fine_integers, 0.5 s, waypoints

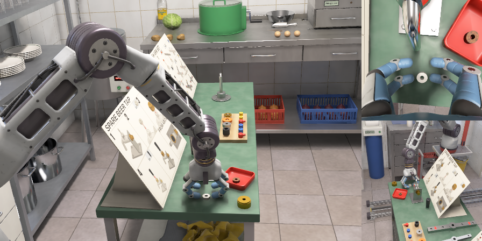R 684 -474 5, 30 4 -95, 8 -100 -1, 32, tips 18 -24 131, 18 24 130, -18 23 131, -18 -24 130. Camera -429 -574 754, 90 13 -41, 11 -99 -7
68442,-47372,520,-30780,-1226,-4815,3174,1840,-2378,13087,1842,2396,13038,-1842,2347,13076,-1842,-2395,13029

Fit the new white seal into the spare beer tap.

68418,-47315,416,-30780,-1220,-4819,2153,1840,-1859,13086,1842,1896,13138,-1842,2009,13096,-1842,-1861,13019
